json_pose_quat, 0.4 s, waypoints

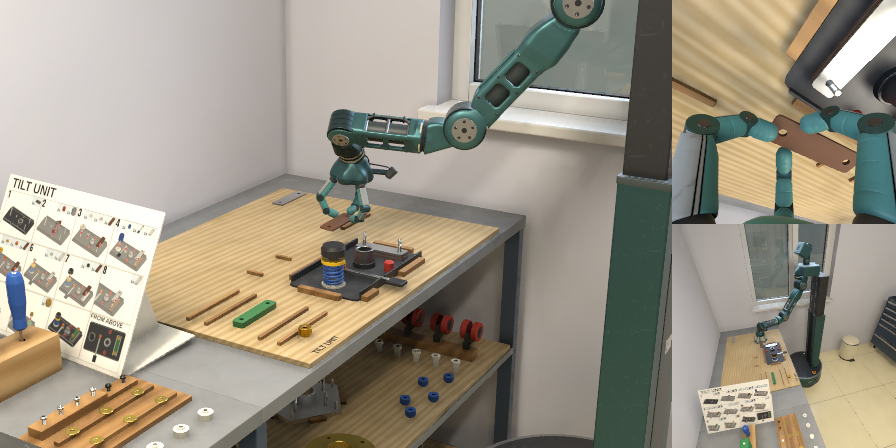R 550 116 857, 9 4 -99, -8 100 3, 31, tips 0 -17 131, 24 14 136, -24 14 136. Base. Camera -613 2077 1629, 49 -81 -33, -85 -52 0
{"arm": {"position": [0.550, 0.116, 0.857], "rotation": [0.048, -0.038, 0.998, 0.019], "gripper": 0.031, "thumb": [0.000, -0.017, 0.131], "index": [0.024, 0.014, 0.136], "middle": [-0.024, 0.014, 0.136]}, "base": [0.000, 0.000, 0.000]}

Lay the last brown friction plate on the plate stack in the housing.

{"arm": {"position": [0.530, 0.134, 0.857], "rotation": [0.035, -0.307, 0.951, 0.007], "gripper": 0.016, "thumb": [0.000, -0.017, 0.132], "index": [0.010, 0.006, 0.127], "middle": [-0.010, 0.006, 0.127]}}
